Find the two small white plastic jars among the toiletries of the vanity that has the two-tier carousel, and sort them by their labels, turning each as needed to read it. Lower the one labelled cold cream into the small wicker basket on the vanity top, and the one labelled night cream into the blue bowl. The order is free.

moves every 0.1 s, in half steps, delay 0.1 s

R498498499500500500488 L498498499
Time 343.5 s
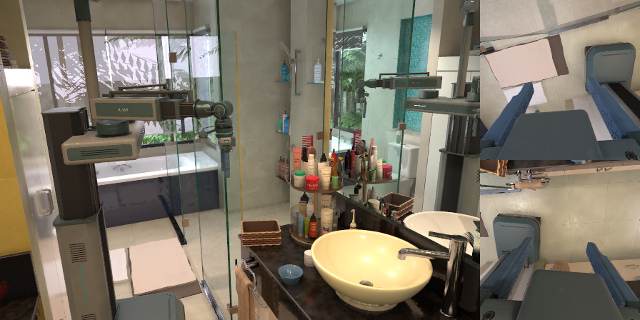C515 R484601580500600500521500402080e460538588 L407601800500600500521500402080e394538780

R505498509501500498500
R517498522500502494500
R533498541502502490500
R546496557504502484500
R556494570504504480500
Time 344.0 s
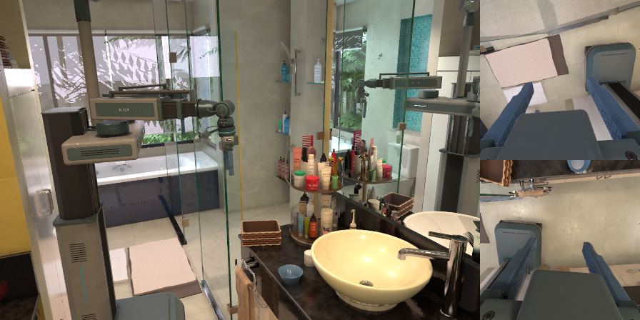C515 R489601587506600501520500402068e461538591 L407601800499600500521500402080e394538780

R561492578504504480500
R566490582504504478500
R568488583504504478500
R568486583504504478500
R568484583504504478500
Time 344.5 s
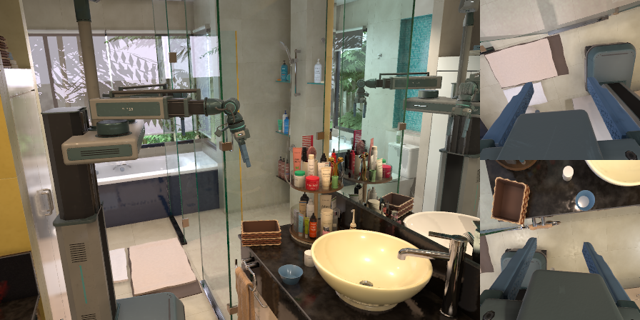C515 R507599609525597504516500401068e466538607 L407601800499600500521500402080e394538780

R566482582504504478500
R566480582504504478500
R566478582503504475500
R565476580503506477500
R565474580503504477500
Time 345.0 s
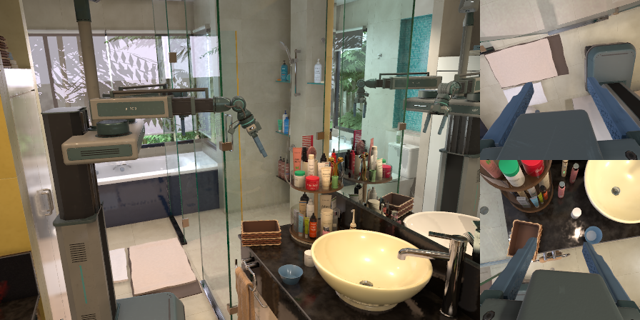C515 R526594632544589505512500401068e473538625 L407601800499600500521500402080e394538780

R565472580503504477500
R565472580503504477500
R565470580503504477500
R563468579503504477500
R563466579503504477500
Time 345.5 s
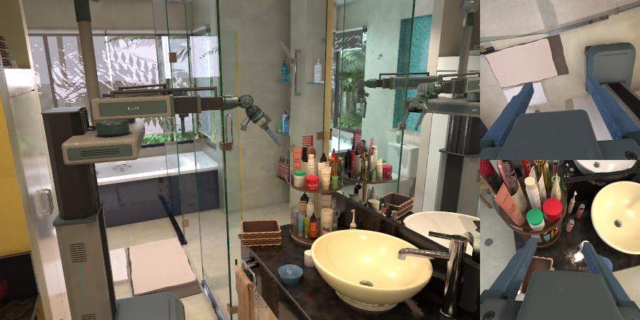C515 R544588655562578504508500400068e480538644 L407601800499600500521500402080e394538780

R557468572502504479500
R549472561500502483500
R538476545501502486500
R526482532502502490500
R512488518
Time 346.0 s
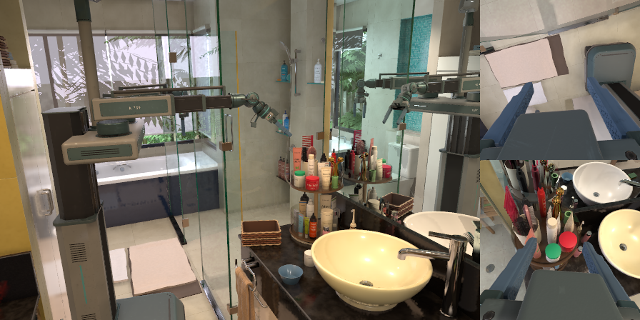C515 R558581672574568503504500400068e488538661 L407601800499600500521500402080e394538780

hold
R498496499501500498500
R497496497
hold
hold
hold
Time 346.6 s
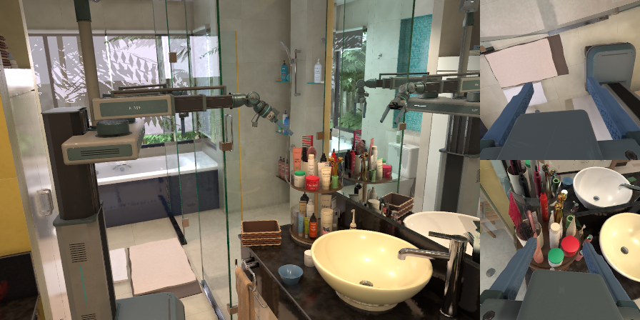C515 R559580674575566503504500400068e489538663 L407601800499600500521500402080e394538780

R497496497
R495496496
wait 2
R499498497
hold
R499504497e500506500 L499504497e500506500
R498514499e500518500 L498514499e500518500
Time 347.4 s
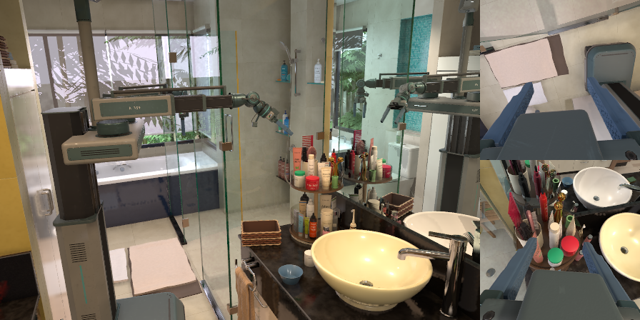C515 R559580674575566503504500400068e489538663 L407601800499600500521500402080e394538780

R498526499e500530500 L498526499e500530500
R496538499e500538500 L498538499e500538500
R497548497e503544499 L499548497e500544500
R499554497e508544501 L499556497e500544500
R499554497e506544500 L497556497e500544500
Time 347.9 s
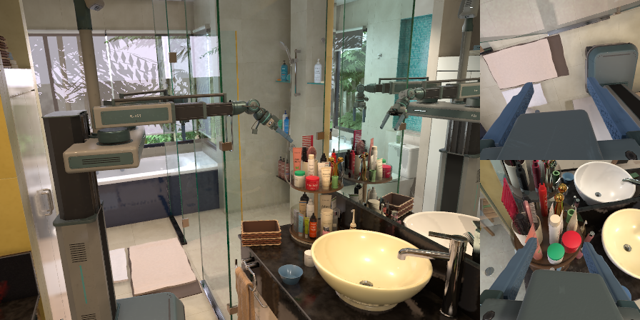C515 R559590674574567503504500400068e489547663 L408611800499600500521500402080e394547780

R498548499e502542501 L496554499e500542500
R496548499e500544500 L498556499e500544500
R496546499e500542500 L498554499e500542500
R499544497e500542500 L499552497e500542500
R499546497e502544501 L499554497e500544500
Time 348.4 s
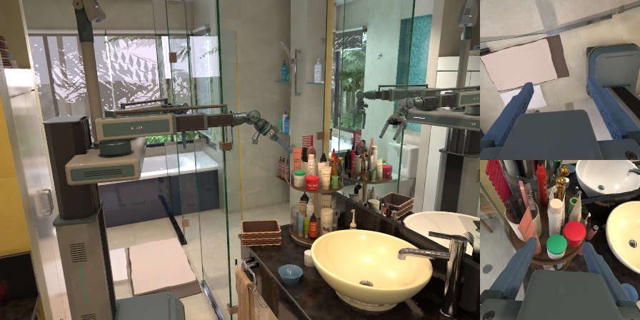C515 R559603674574568503504500400068e489559663 L407623800499600500521500402080e394559780

R499548497e502542501 L498554499e500542500
R498548499e502542501 L498554499e500542500
R498548499e502544501 L498554499e500544500
R496546499e500544500 L499552497e500544500
R497544497e500544500 L497552497e498544499
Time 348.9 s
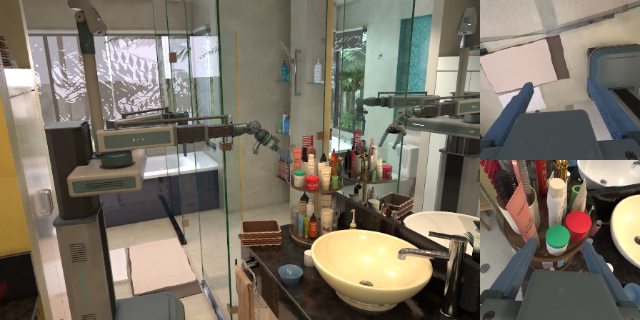C515 R559616674573568503504500400068e490572663 L408636800499600500521500402080e394572780

R499538497e498542499 L496546499e498542499
R498530499e496538500 L498536499e500538500
R498516499e497522501 L498520499e500522500
hold
hold
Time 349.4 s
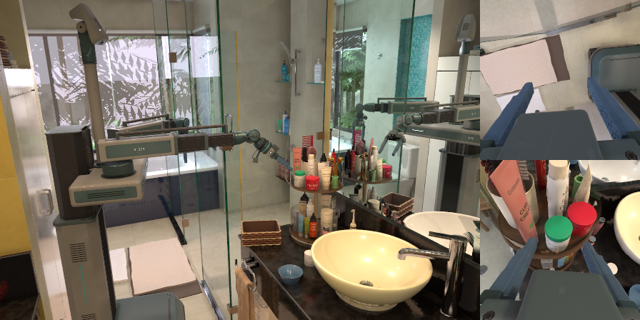C515 R559624674575566503504500400068e489582663 L407645800499600500521500402080e394582780

R503502499500500504495 L499496497
R511508500500500506500
R520514499500500511500
R524520499499500514500
R528522500500500517500
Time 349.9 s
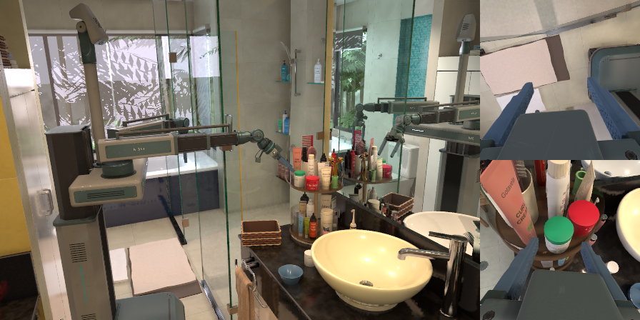C515 R562627674571571503504500400063e493582663 L407645800499600500521500402080e394582780

R532522500500500517500
R528520500500500517500
R522516500499500513500
R515510500500500511500
R513506499501500509500
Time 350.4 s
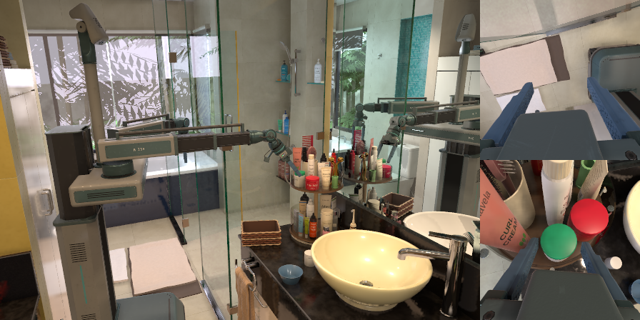C515 R570633674560580502504500400063e508582665 L408645800499600500521500402080e394582780

R509504499500500506500
R504502500
R501498498499500502500
R499498497
hold
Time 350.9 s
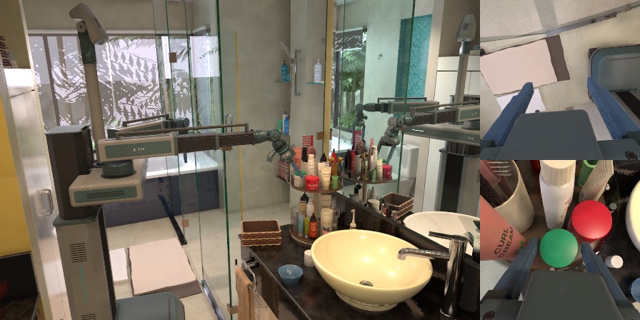C515 R572634675556583502504500400063e513582665 L407645800499600500521500402080e394582780

R498496499502500501492
hold
R499496497500500500500
hold
R498496499500500500492
hold
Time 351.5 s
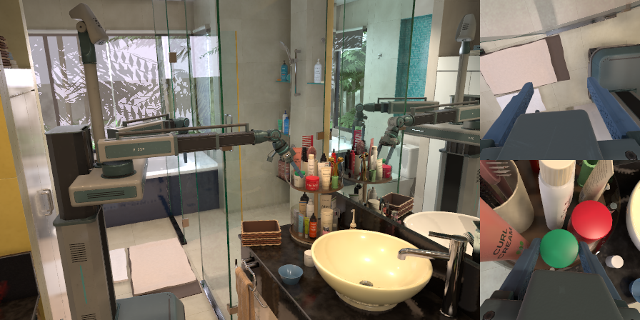C515 R573634675556583502504500400055e514582665 L408645800499600500521500402080e394582780

R496496499500500500492
hold
hold
R498496499
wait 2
R498496499
hold
R499496502
hold
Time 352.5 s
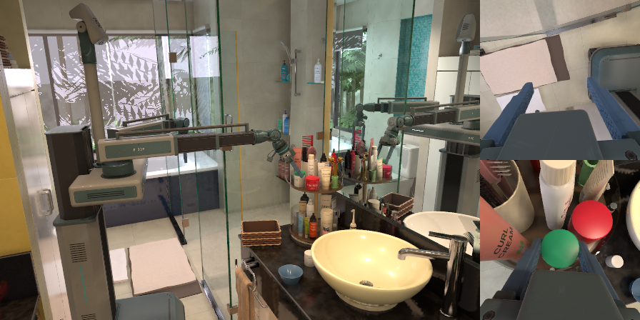C515 R572634675556583502504500400052e513582665 L408645800499600500521500402080e394582780

R498496499
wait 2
R497492497 L498492499
R497478497e500482500 L498480499e500482500
R498462499e498468499 L498462499e500468500
R498448499e497458501 L496450499e500458500
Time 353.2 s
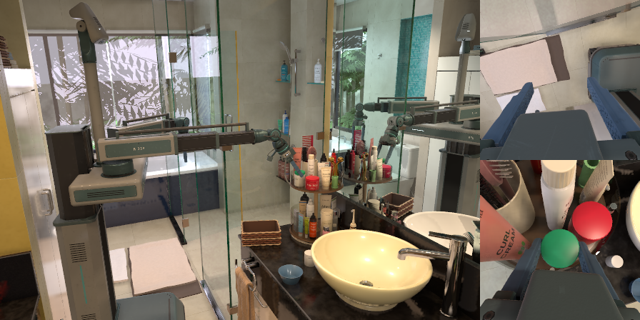C515 R572633675556583502504500400052e513581665 L408643800499600500521500402080e394581780

R498440499e494456500 L497442497e500456500
R498440499e492456499 L499442497e500456500
R498448499e498456499 L498446499e502456501
R499460497e506460500 L498458499e500460500
hold
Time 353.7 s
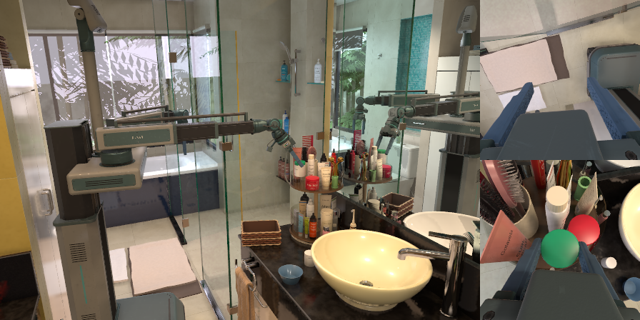C515 R572620675557582502504500400052e513568666 L407631800499600500521500402080e394568780

hold
hold
hold
hold
R479494498
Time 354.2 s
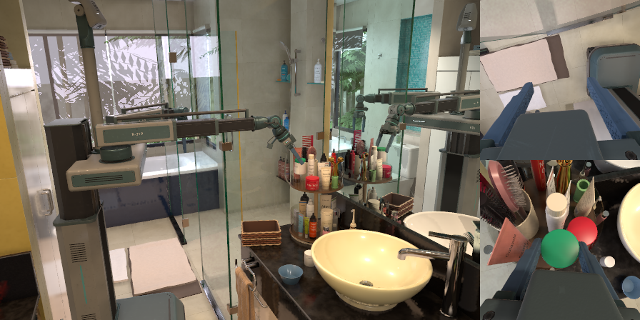C515 R573618675556583502504500400052e514566665 L407628800499600500521500402080e394566780

R460496497
R441494498
R426494496500498500500
R411496497500496500500
R403496496500492500500
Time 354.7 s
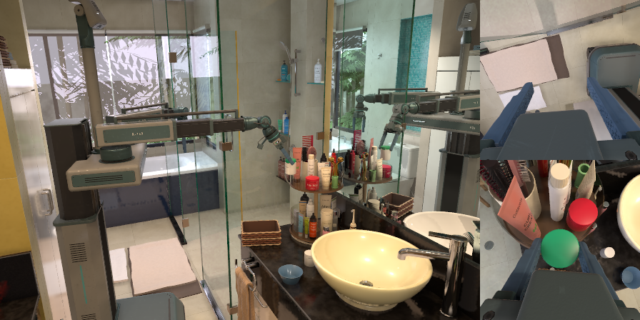C515 R558617674557582503505500400052e502566664 L407628800499600500521500402080e394566780

R400496497500486500500
R403496496500484500500
R413498496502486501500
R428498497502488501500
R447498498500490500500
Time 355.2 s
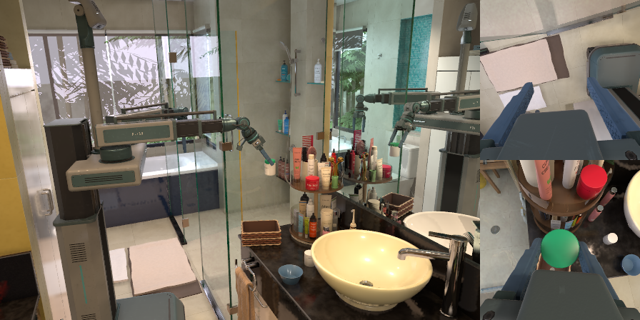C515 R533617674556582510517500401052e477566659 L407628800499600500521500402080e394566780

R464498499500494500500
R481498499
R494496500500498500500
R498496499
hold
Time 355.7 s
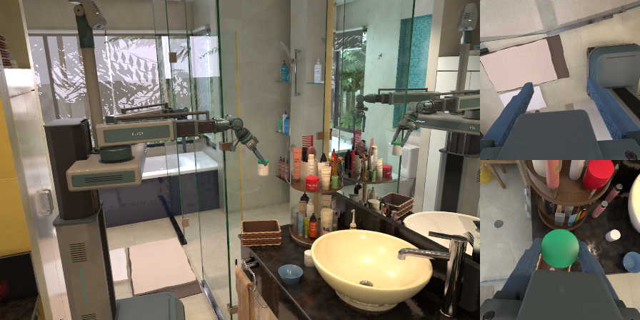C515 R527617674555582512522500402052e469566657 L407628800499600500521500402080e394566780

R499498497
R499502497 L498502499
R499510497e499512502 L499510497e500512500
R498520499e499522502 L499520497e500522500
R498528499e499532502 L498528499e500532500
R496536499e500538500 L498538499e500538500
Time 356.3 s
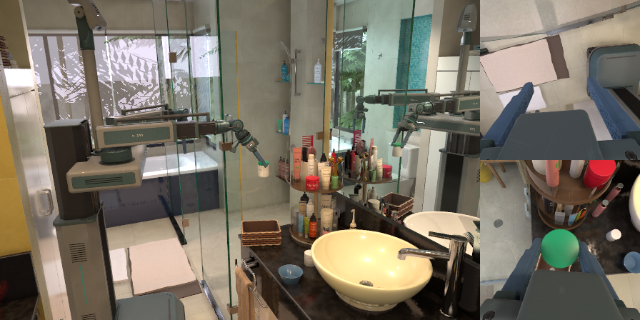C515 R527620674555583512521500402052e469568657 L407631800499600500521500402080e394568780

R497544497e502542501 L498546499e500542500
R499552497e507544503 L499552497e500544500
R498554499e509544504 L499554497e500544500
R498552499e506544502 L498554499e500544500
R498548499e502542501 L498552499e500542500
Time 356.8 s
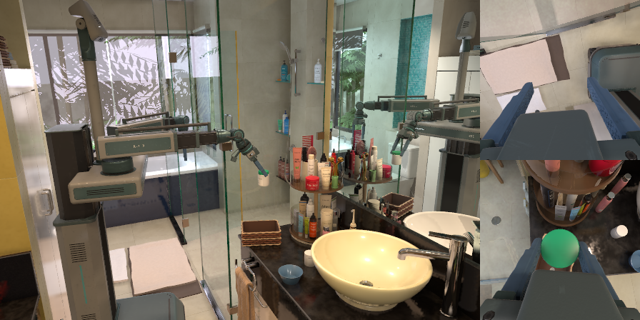C515 R527633674554584512521500402052e470580657 L407643800499600500521500402080e394580780

R499548497e502544501 L498556499e500544500
R497548497e500544500 L499554497e500544500
R496548499e499544502 L499554497e500544500
R498548499e501544503 L498554499e500544500
R498548499e502544501 L498554499e500544500
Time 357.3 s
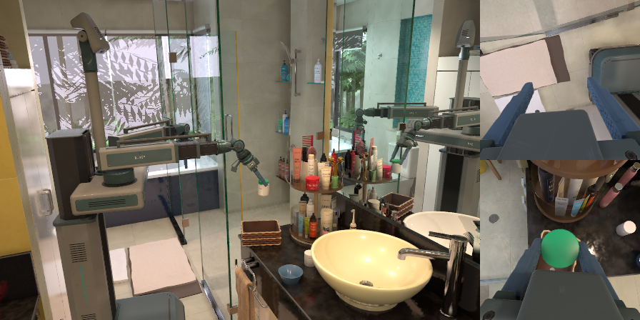C515 R527645674554584512521500402052e470592657 L408655800499600500521500402080e394592780

R499548497e502544501 L498554499e500544500
R499548497e502544501 L499552497e500544500
R498550499e502544501 L499556497e500544500
R498548499e501544503 L498554499e500544500
R498550499e501544503 L498556499e500544500
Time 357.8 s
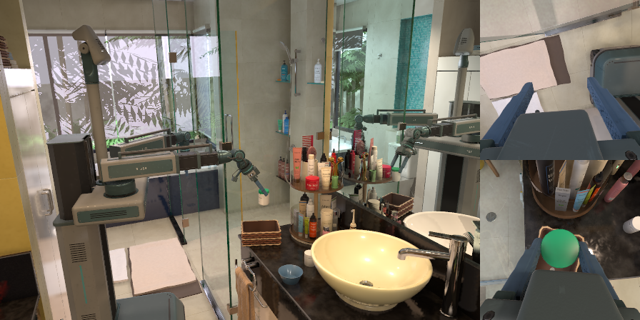C515 R527658674554584512521500402052e470605657 L408668800499600500521500402080e394605780

R498548499e500544500 L498552499e500544500
R498548499e500544500 L498554499e500544500
R497546497e500542500 L498552499e500542500
R497548497e500542500 L499554497e500542500
R498550499e502544501 L499554497e500544500
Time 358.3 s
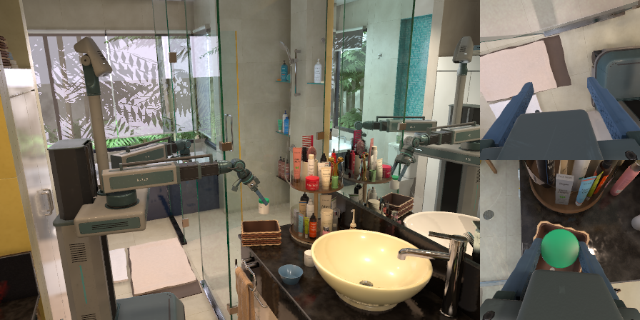C515 R527670674554583512521500402052e470617657 L407680800499600500521500402080e394617780

R500546500e501544503 L498550499e500544500
R498538499e496544500 L498544499e500544500
R497528497e492536499 L498534499e500536500
R499516497e497522501 L498518499e500522500
L498504499
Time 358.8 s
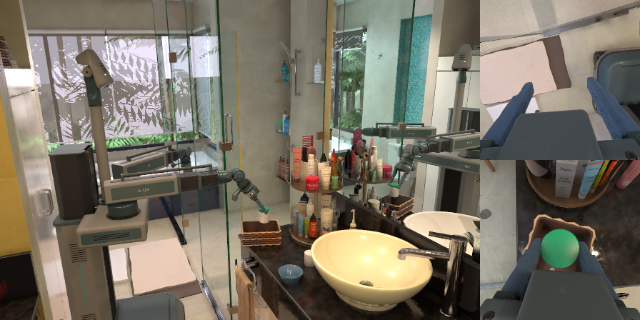C515 R527681674555583512521500402052e469629657 L407692800499600500521500402080e394629780

R498498499
hold
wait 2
R498504499e499508502 L499504497e500508500
R498518499e499522502 L499518497e500522500
R498534499e500536500 L498534499e500536500
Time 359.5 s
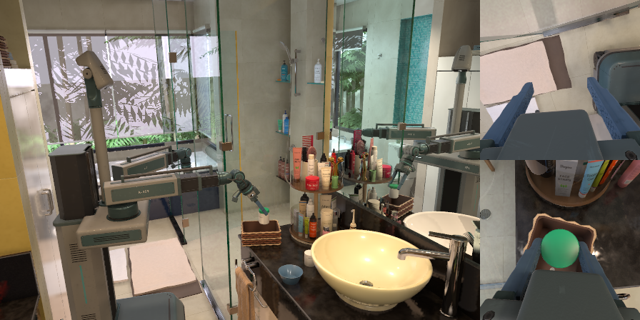C515 R527683674555583512521500402052e469631657 L407693800499600500521500402080e394631780

R499546497e504542501 L500546500e500542500
R499554497e507544503 L498554499e500544500
R498554499e507544503 L499556497e500544500
R498548499e503544503 L498554499e500544500
R498548499e502544501 L498554499e500544500
